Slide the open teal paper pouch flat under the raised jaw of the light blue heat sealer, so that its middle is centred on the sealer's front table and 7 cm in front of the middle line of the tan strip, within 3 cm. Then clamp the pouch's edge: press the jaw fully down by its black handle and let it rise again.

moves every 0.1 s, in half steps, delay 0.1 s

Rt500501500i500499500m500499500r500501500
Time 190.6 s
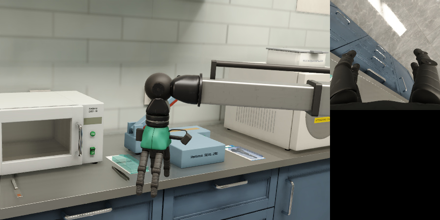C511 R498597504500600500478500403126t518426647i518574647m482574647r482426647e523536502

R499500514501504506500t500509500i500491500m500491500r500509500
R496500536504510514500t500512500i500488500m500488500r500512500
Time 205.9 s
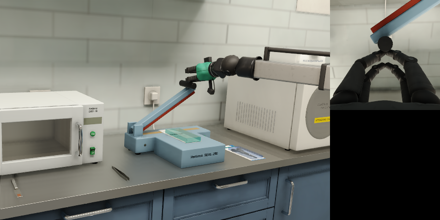C511 R530545667449527581415500447000t518495648i518509647m482507648r482493648e581529601

R525568523470500480500t500513493i500483491m500480490r500520490
R521566522470500480500t500522487i500472482m500469480r500531480
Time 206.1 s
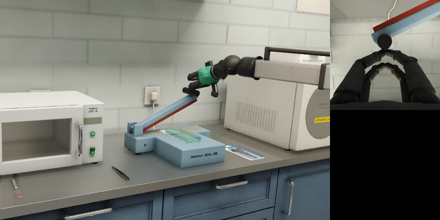C511 R534555671452543577415500447000t518496647i518508646m482506647r482494647e582529606

R516564518468500482500i500472483m500470481r500530481
R512562517468500482500t500513493i500482490m500479488r500521488
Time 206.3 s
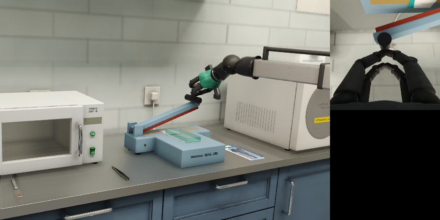C511 R536560672455552573415500447000t518497646i518507646m482505647r482495647e582529611

R509558515470500480500i500481490m500479488r500521488
R505552512471500481500m500478488r500522488
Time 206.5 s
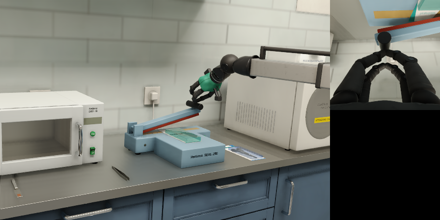C511 R537567674459563566415500447000t518497646i518507646m482505647r482495647e581529617

R502544510473500483500t501514492
R501538508476500485500m500477487r500523487
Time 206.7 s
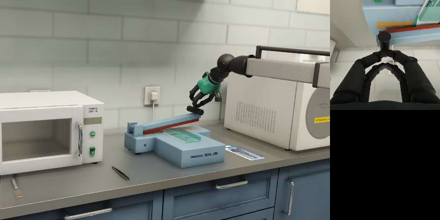C511 R538575675465575556416500446000t518497646i518507646m482505647r482495647e579529622

R501530506479502488500i500480489
R499524504482500490500t500518491i500477488m500474485r500526485
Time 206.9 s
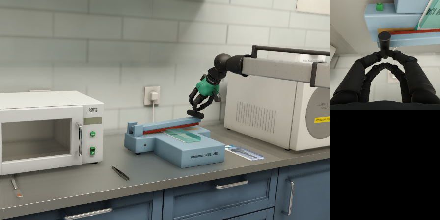C511 R539578676468580551416500446000t518497646i518507646m482505647r482495647e576529627

R497518503486500491500t500513494i500483492m500480490r500520490
R497514503489500494500t500509497i500490496m500487494r500513494
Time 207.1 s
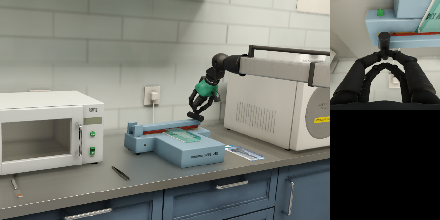C511 R539580676471584545416500446000t518497646i518507646m482505647r482495647e575529631

R499510502491500495500t500507497i500493497m500490495r500510495
Rt501507497m500490495
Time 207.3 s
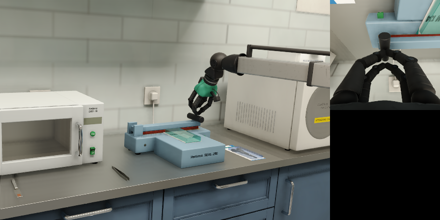C511 R539582676474587541416500446000t517497647i518508646m482505647r482495647e573529633

hold
hold
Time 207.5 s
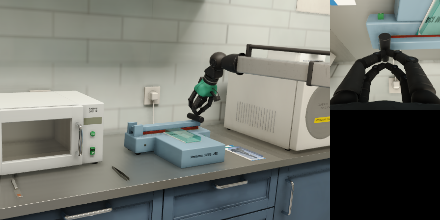C511 R539582677474588540416500446000t517497646i518509646m482506647r482494647e572529635

R497494497509500505500
R499482494520500511500
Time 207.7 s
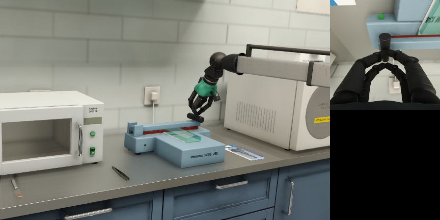C511 R539582677474588540416500446000t517497646i518509646m482506647r482494647e572529635

R498466493526500516500
R496456489529500519500
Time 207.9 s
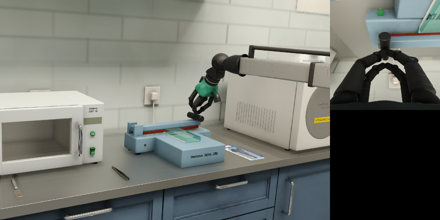C511 R539580676470583548416500446000t518497647i518509646m482506647r482494647e575529631

R493452489530502520500
R492448488532500521500t500505498r500510496
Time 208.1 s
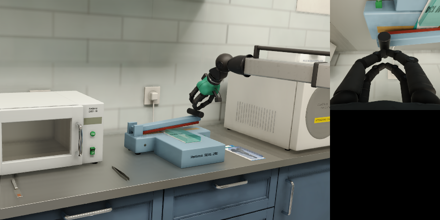C511 R538575675465575556415500447000t518497647i518509646m482506647r482494647e578529625

R490442487532500521500t500506497i500490496m500489495r500511495
R487440484532500521500i500489496m500488495r500512495
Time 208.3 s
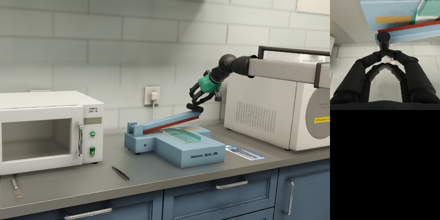C511 R537569674460565564415500447000t518497647i518509646m482506647r482494647e580529619

R483438483532500521500t500504498i500492497m500491496r500509496
R480434481530500520500t500502498i500496498m500494497r500506497
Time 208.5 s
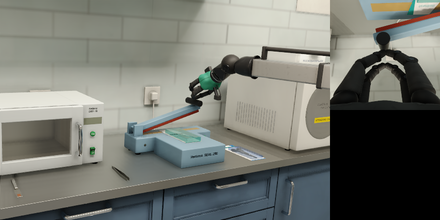C511 R536562672455554571415500447000t518497647i518508646m482506647r482494647e582529613

R477434478532500518500m500495497r500505497
R475432474532500518500m500494497r500506497
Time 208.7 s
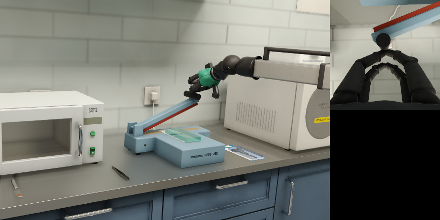C511 R534555670452543577415500447000t518496646i518508646m482506647r482494647e582529608

R476436475527498517500
R478444477523498516500t501508496i500488495m500486493r500514493
